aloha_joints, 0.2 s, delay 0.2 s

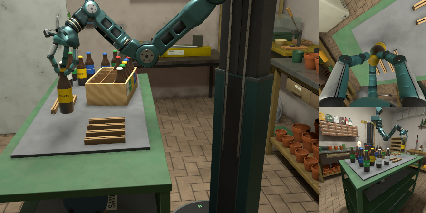R joints 40 41 94 34 -86 152, 572 -290 1121, 30 1 -95, -95 -3 -30, 19, tips 0 -16 151, 16 9 152, -17 10 152. Torso joints 761. Base. Camera 1006 855 1422, -57 -74 -36, -79 62 -1
[0.693, 0.716, 1.638, 0.595, -1.505, 2.652, 0.13, 0.000, -0.016, 0.151, 0.016, 0.009, 0.152, -0.017, 0.010, 0.152, 0.761, 0.000, 0.000, 0.000]

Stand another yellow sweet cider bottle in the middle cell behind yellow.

[0.880, 0.666, 1.857, 0.619, -1.662, 2.732, 0.03, 0.000, 0.008, 0.136, -0.018, -0.010, 0.126, 0.017, -0.009, 0.126, 0.761, 0.000, 0.000, 0.000]
